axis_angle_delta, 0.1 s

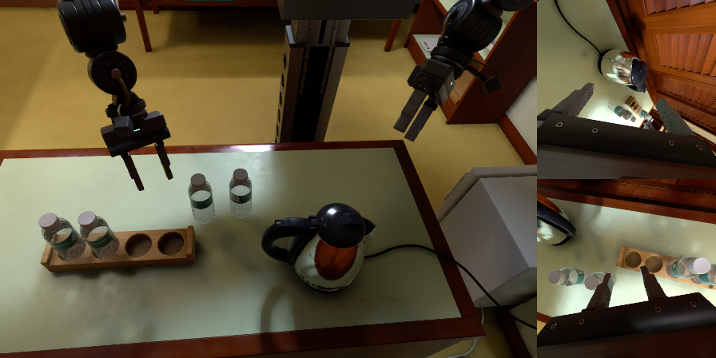R 563 -480 1004, 46 20 -87, 41 -91 0, 48. L 557 10 1108, 51 -47 -72, 43 -58 69, 110. Camera 998 -328 1568, -59 11 -80, 10 99 5

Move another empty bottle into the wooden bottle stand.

right position: -2.0 5.0 0.1; rotation: 0.69 0.38 0.62 0.4
left position: 0.0 0.0 0.0
